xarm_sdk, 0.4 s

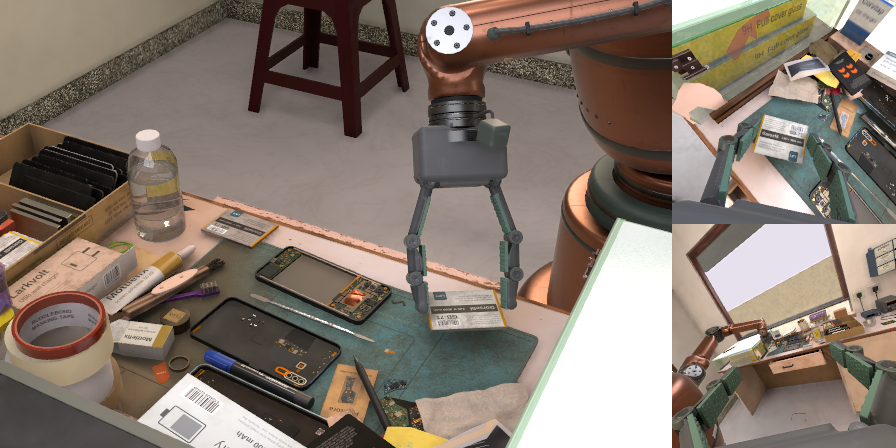R 571 -129 1073, 14 99 -7, 98 -15 -15, 138. L 474 719 820, -6 57 -82, 99 10 0, 81. Camera 580 1456 1419, 4 -82 -57, -100 -4 -1
right.set_servo_cartesian([571.4, -129.0, 1072.7, -114.6, -80.3, 16.4])
right.set_gripper_position(850)
left.set_servo_cartesian([474.2, 719.3, 820.4, -179.8, -35.1, 95.9])
left.set_gripper_position(502)

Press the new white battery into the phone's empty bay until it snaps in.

right.set_servo_cartesian([571.6, -129.0, 1072.5, -114.6, -80.3, 16.4])
left.set_servo_cartesian([551.1, 678.9, 820.2, -179.9, -34.9, 77.8])
left.set_gripper_position(490)
